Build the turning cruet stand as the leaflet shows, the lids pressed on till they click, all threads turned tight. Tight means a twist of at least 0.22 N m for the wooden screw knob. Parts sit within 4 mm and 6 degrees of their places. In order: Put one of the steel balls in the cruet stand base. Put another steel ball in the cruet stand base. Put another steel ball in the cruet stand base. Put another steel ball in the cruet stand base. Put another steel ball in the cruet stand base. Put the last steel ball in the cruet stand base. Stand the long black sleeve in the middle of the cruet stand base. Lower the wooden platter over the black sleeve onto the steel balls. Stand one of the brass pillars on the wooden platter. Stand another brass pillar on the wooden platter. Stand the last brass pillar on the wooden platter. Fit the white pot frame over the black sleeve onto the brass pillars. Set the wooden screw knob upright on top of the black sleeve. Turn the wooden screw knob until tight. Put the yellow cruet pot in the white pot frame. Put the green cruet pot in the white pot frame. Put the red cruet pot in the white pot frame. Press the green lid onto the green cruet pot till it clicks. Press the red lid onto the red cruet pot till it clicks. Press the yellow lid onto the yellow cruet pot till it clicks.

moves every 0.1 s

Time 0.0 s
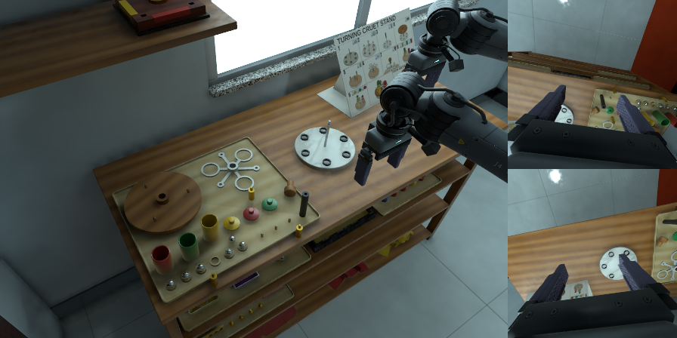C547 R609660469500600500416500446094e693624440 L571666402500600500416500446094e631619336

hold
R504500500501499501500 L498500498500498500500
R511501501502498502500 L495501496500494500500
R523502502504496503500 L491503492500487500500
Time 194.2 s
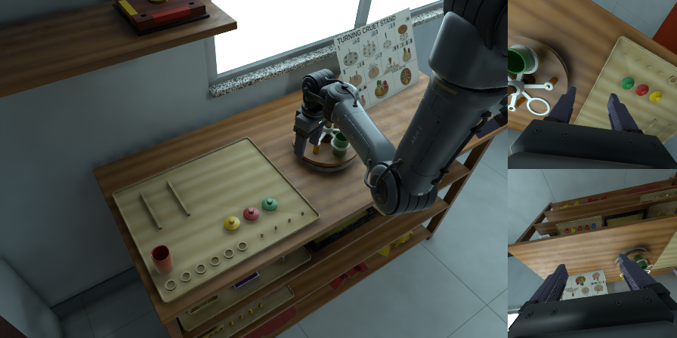C547 R656670448477591535416500446094e726621359 L534695449495600501435497424059e568635365

L450499463500481503500
L450500463501480502500
L451502463501480502500
L451503463500481503500
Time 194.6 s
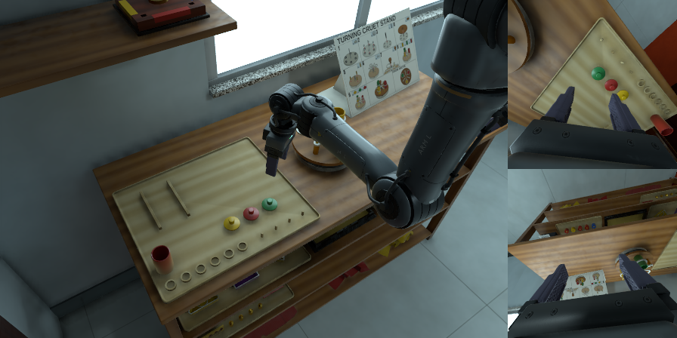C547 R656670448477591535416500446094e726621359 L512695432492600500461496408064e568635360

L451504463500481503500
L450505463501480502500
L451507463501481502500
L451507464500481503500
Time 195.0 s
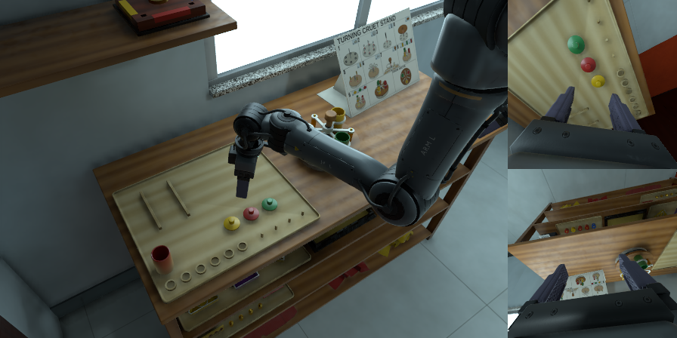C547 R656670448477591535416500446094e726621359 L490697415489599498490497401064e566635362

L450508464500481503500
L450509464500481502500
L452511464500481502500
L452512463500481503500
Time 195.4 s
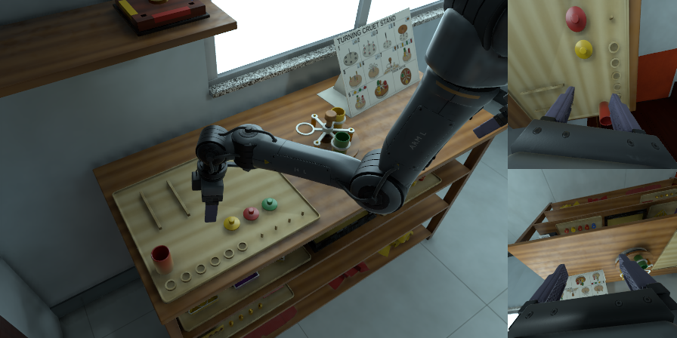C547 R656670448477591535416500446094e726621359 L468702399487599494520497402064e557634368

L451513463501481503500
L452514465501481502500
L457513469500483502500
L463512473500486502500
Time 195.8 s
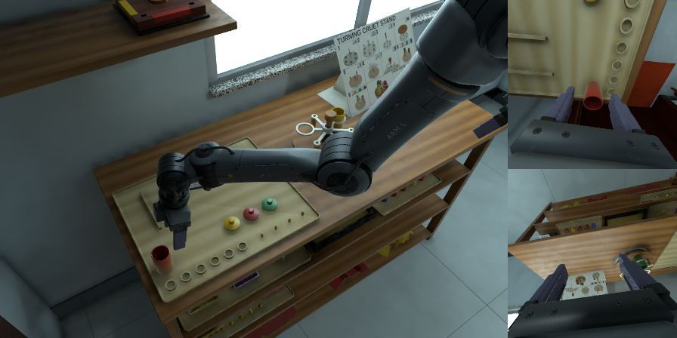C547 R656670448477591535416500446094e726621359 L447708383486599492547499412064e540628374

L475510481500490502500
L485507490500495502500
L494504497500498501500
hold
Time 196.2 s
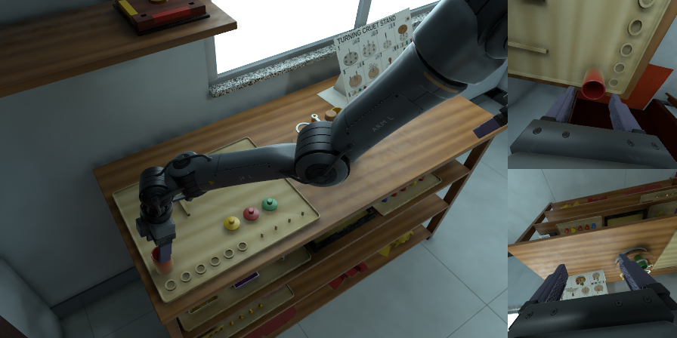C547 R656670448477591535416500446094e726621359 L440711377485598491556500417064e531624374

hold
hold
hold
hold
L500504499
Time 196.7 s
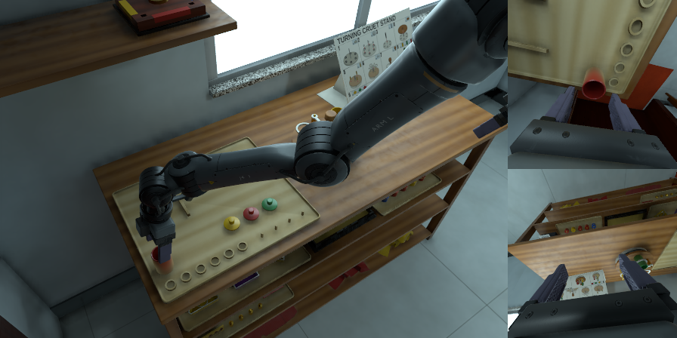C547 R656670448477591535416500446094e726621359 L440711377485598490556500417064e531624374

L501510499
L500515499
L500518499500500499500
L499515499
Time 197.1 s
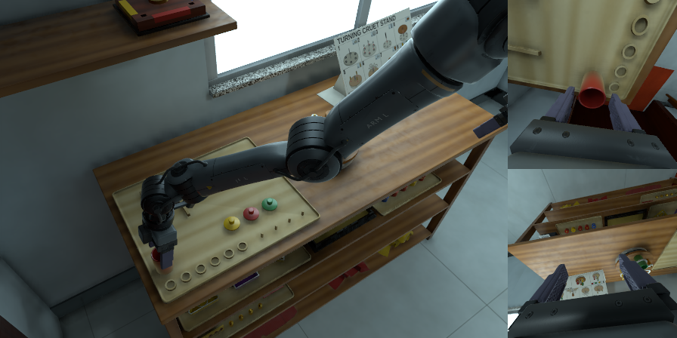C547 R656670448477591535416500446094e726621359 L440718377486599490556500417064e527621375

L500510500500500500478
L501506500
hold
hold
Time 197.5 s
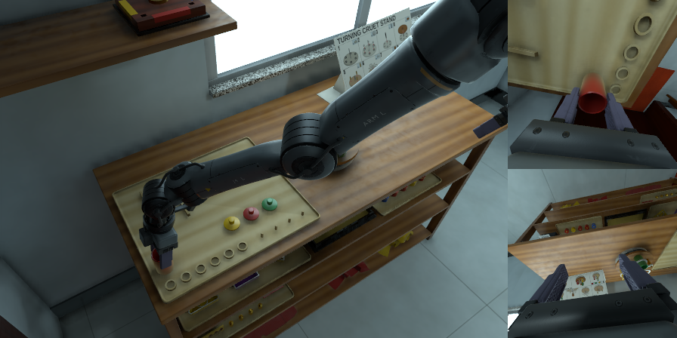C547 R656670448477591535416500446094e726621359 L440720377486599490556500417047e524620375

hold
hold
L500499500500500500493
L500493500500500500504
L500485501
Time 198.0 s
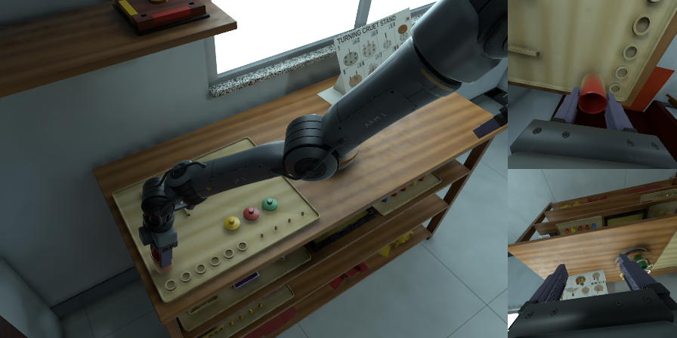C547 R656670448477591535416500446094e726621359 L440718377486599490556500417047e525621375

L503478504500502500500
L509474510499504500500
L520480523500508500500
L530488535500512500500
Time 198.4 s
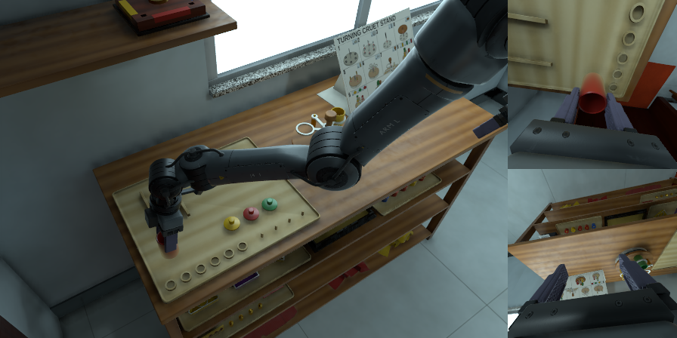C547 R656670448477591535416500446094e726621359 L446709384485599492548500412047e537627375

L537493543500514500500
L540493546500516500500
L540493547500516500500
L540493547500516500500
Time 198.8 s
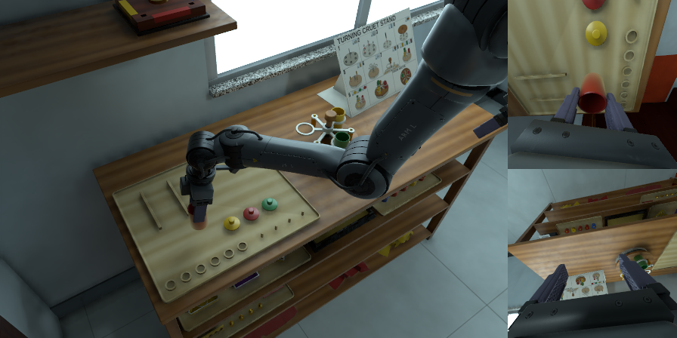C547 R656670448477591535416500446094e726621359 L464705405483598495526500403047e552632375

L541493547500516499500
L541493546500516499500
L540493546500516500500
L540493547501516500500
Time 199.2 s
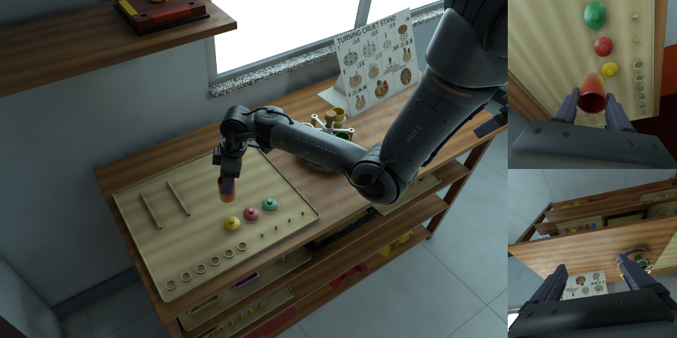C547 R656670448477591535416500446094e726621359 L482702426482598499501499400047e561634373

L541493547501516500500
L540493547500516500500
L540493546500517500500
L540492547500517499500
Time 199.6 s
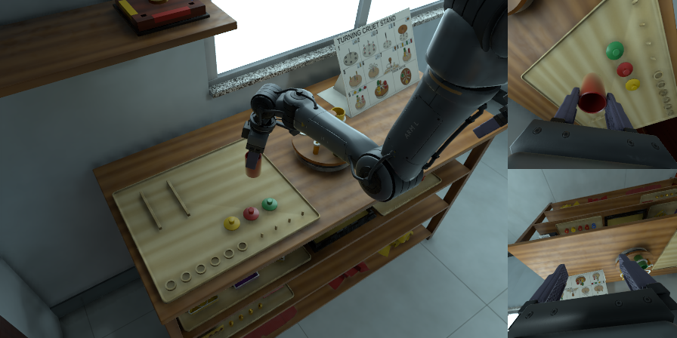C547 R656670448477591535416500446094e726621359 L501699447483598504475500403047e563634374

L541492547500516499500
L540492547500516500500
L541493546501516500500
L541493546501516500500
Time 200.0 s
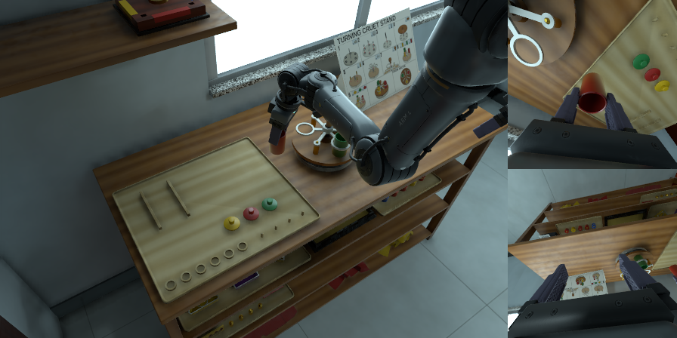C547 R656670448477591535416500446094e727621359 L519696468484598508452500412047e563633382

L541493546500516499500
L540494546500516499500
L537496542500515500500
L533498536500512500500
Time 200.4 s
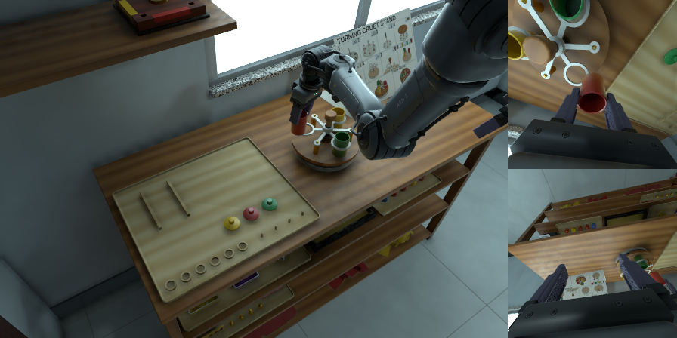C547 R656670448477591535416500446094e727621359 L536694487487598511433499426047e565629394

L523499526501509500500
L513500516501506500500
L505501506
hold
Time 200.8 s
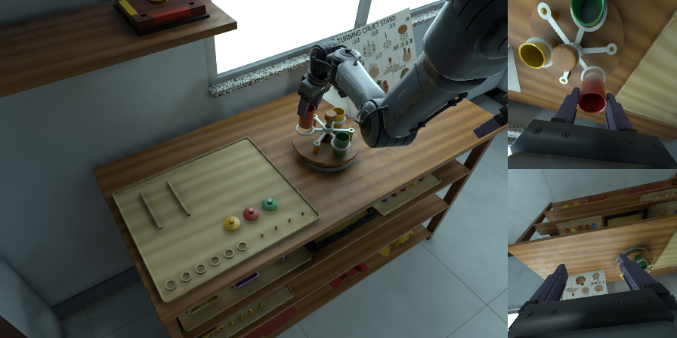C547 R656670448477591535416500446094e726621359 L541694494488598513428500431047e567627400

hold
hold
L500501500
L500503500
L500504500499500500500
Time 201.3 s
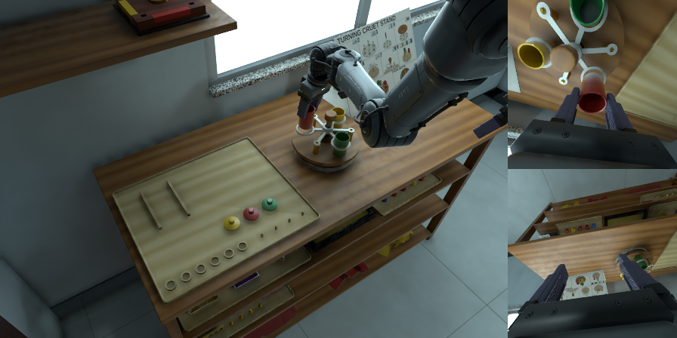C547 R656670448477591535416500446094e726621359 L541695493488598512428500431047e567627401

L500505500
L500505500
L500505499
L500505500
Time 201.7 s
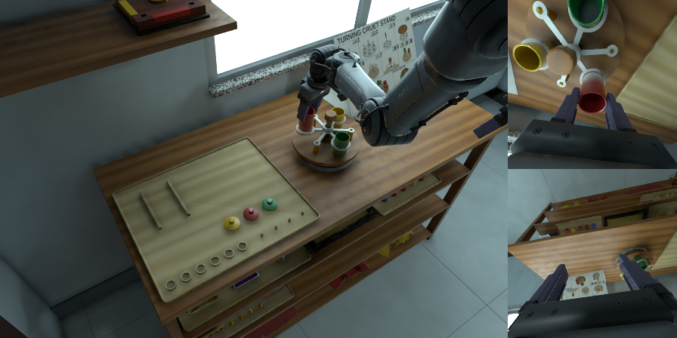C547 R656670448477591535416500446094e726621359 L541697493488599512428499431047e567627401

L500505500
L500505500
L500505500
L500505501
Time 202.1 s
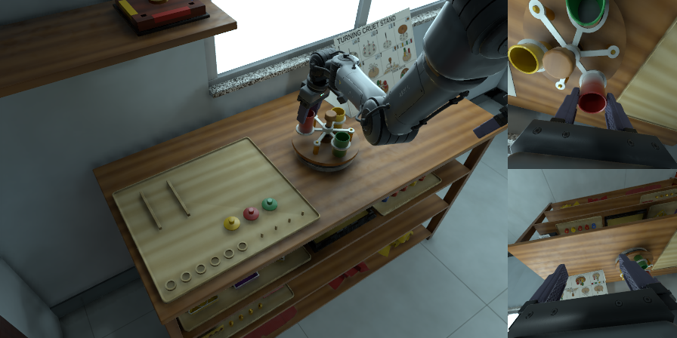C547 R656670448477591535416500446094e726621359 L541700493488599512427499431047e568626402

hold
hold
hold
L500506499
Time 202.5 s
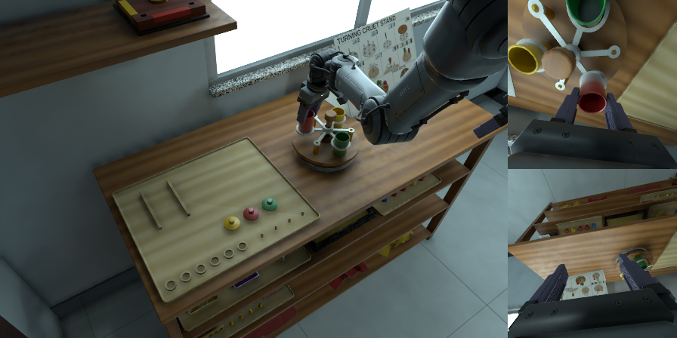C547 R656670448477591535416500446094e726621359 L541701493488599512428499431047e568626402

L500511499
L500515500
L500517500
L501514500
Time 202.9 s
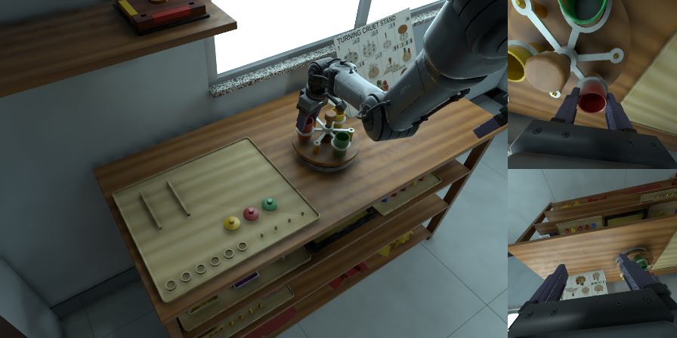C547 R656670448477591535416500446094e726621359 L541708493488599512428499431047e568625404

L501509500500500500512
L501504500
hold
hold
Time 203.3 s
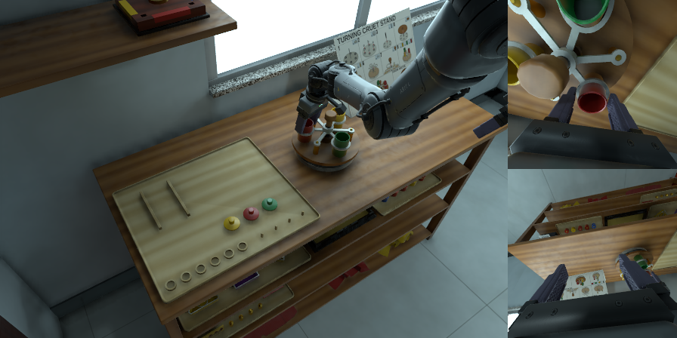C547 R656670448477591535416500446094e726621359 L541709493488599512428499431059e569625405

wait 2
L500499500
L500494500
L500486500
L499476499
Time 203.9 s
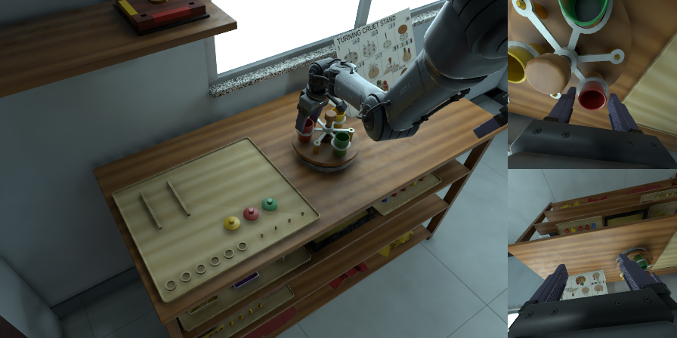C547 R656670448477591535416500446094e726621359 L542706493488599512427499431059e569625404

L497470496500498500500
L493479487500495499500
L488492476499493498480
L482505462498489497500
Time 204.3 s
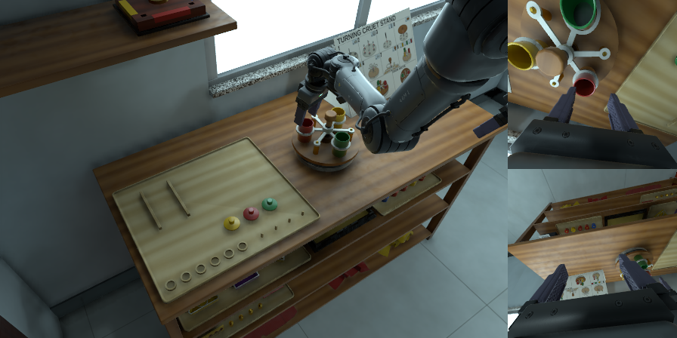C547 R656670448477591535416500446094e726621359 L539697487488599511432500427059e567629396

L477512453498485497475
L474516448498484497500
L474517448499484496500
L475519448498484496500
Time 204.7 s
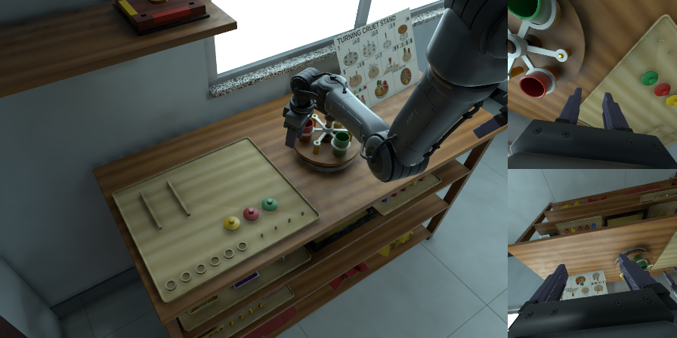C547 R656670448477591535416500446094e726621359 L528703465492600506451502413034e569633383

L475521449498484497500
L475523450498484497500
L476525451498484496500
L479524456498486497500
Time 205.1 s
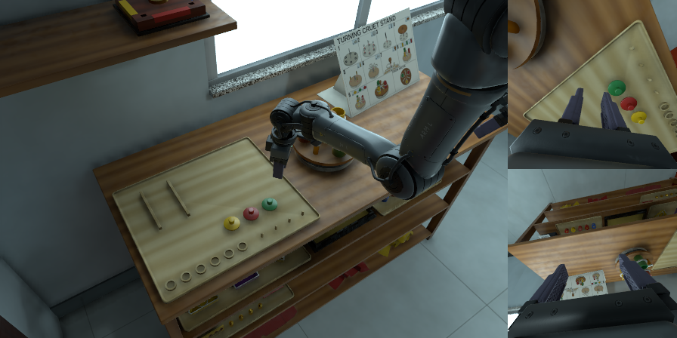C547 R656670448477591535416500446094e726621359 L517714442497600502475501403034e574635376

L483521463498489498500
L488515475499492499500
L492509485500495499500
L496504494
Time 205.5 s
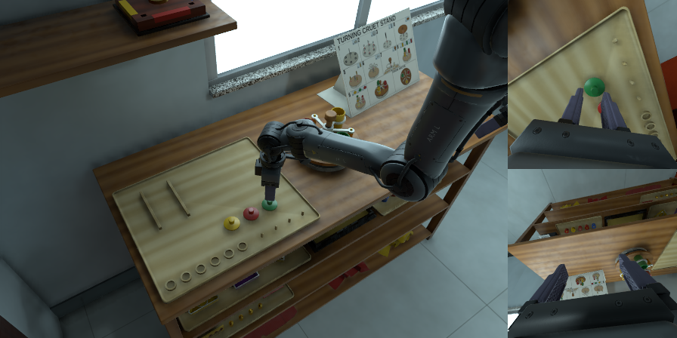C547 R656670448477591535416500446094e726621359 L511721430500600500488500401034e575635375

hold
hold
L500500500
hold
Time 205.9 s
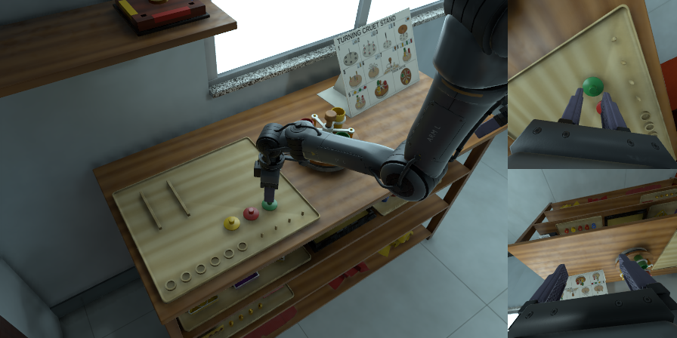C547 R656670448477591535416500446094e726621359 L511721430500600500488500401034e575635375

L500504499
L500509499499500500500
L501514500
L500517500
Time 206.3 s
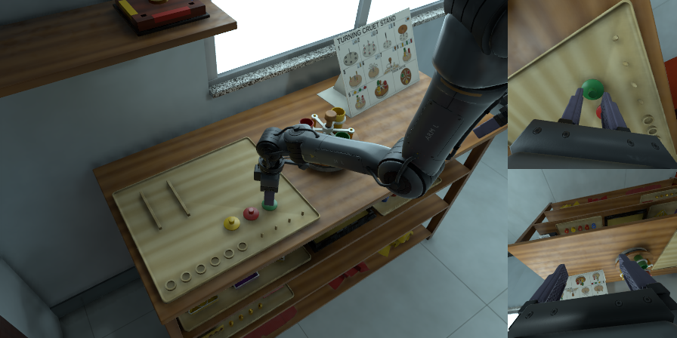C547 R656670448477591535416500446094e726621359 L511726429500600500488500401034e574635377

L500516499
L500511499500500500466
L500505500
hold
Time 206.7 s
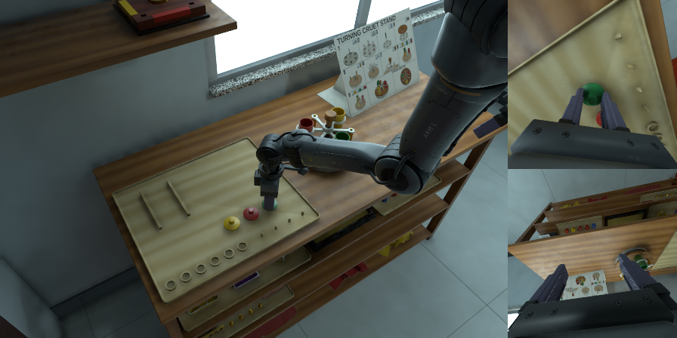C547 R656670448477591535416500446094e726621359 L511730429500600499488499401026e573634379

hold
hold
hold
L500499500
L500492500
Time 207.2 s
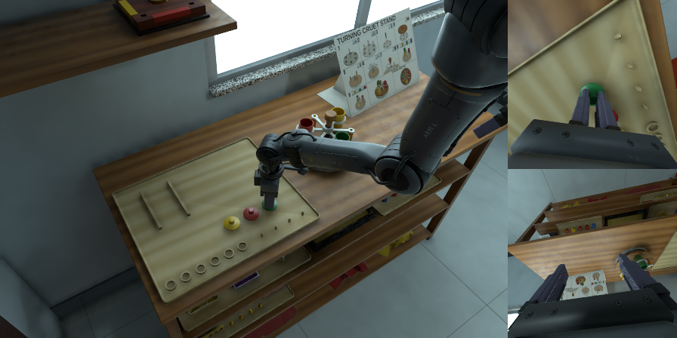C547 R656670448477591535416500446094e726621359 L511729429500600499488499401015e573634379

L501485501
L508478507500504500500
L518472515500508500500
L531471524500513500500
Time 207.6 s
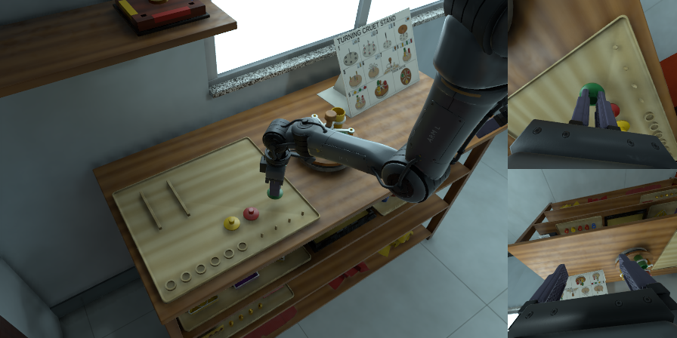C547 R656670448477591535416500446094e726621359 L517719434499600500480500402015e576635375

L541472532500518500500
L545474536500520499500
L546475537500520499500
L546475538500521500500
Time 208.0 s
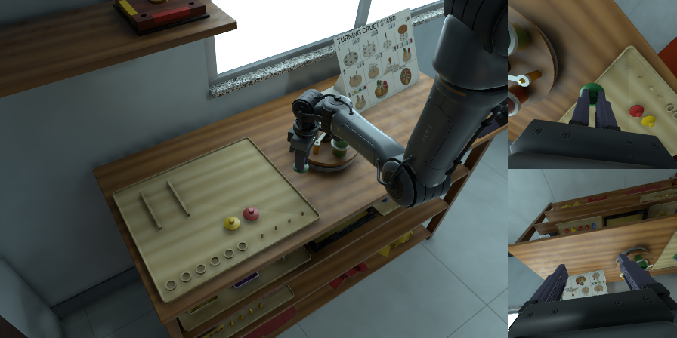C547 R656670448477591535416500446094e726621359 L537707450499600500451499413015e575635371

L547477538500521500500
L547479538500521499500
L548481538500521499500
L544486536500520499500
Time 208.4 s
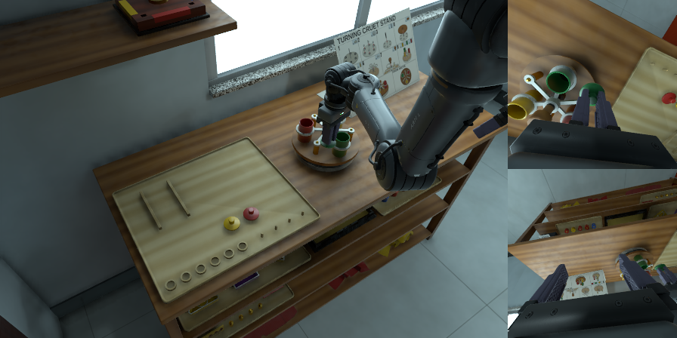C547 R656670448477591535416500446094e726621359 L558698467499600500425499434015e572634378

L539492531500517499500
L528497523501512499500
L517499514501508500500
L507500506
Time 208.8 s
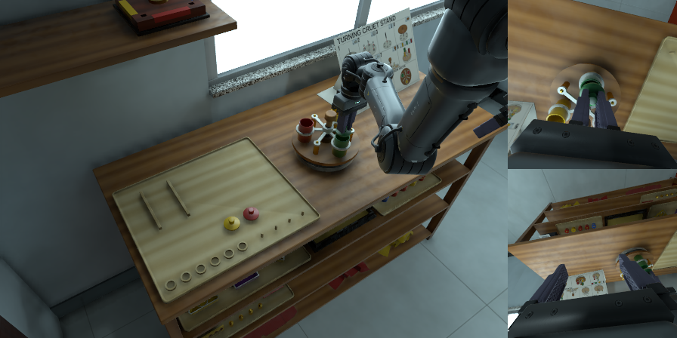C547 R656670448477591535416500446094e726621359 L569697476500600500415500447015e574632387

L502500501
hold
hold
L500504501
